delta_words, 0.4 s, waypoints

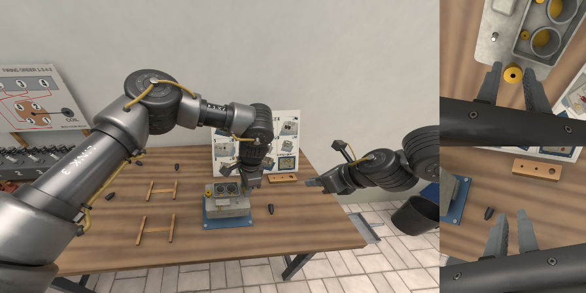R 303 439 351, -28 82 50, 87 0 49, 14. L 92 498 364, 0 100 0, -19 0 98, 30. Base. Camera 1475, 0 63 77, 100 0 0

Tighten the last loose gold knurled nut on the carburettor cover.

R right 0 L up 1 near 1 ccw 13 B500500500
